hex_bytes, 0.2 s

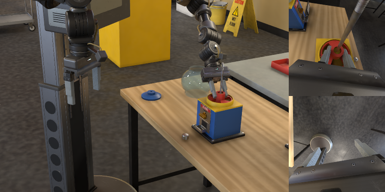R -176 522 1181, 0 100 0, -50 0 -86, 110. L 307 738 1647, 14 62 -77, -98 0 -18, 36. Camera 909, 0 41 91, 100 0 0

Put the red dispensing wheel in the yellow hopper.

8008008008008008000007FB7FF80B800800800FFF
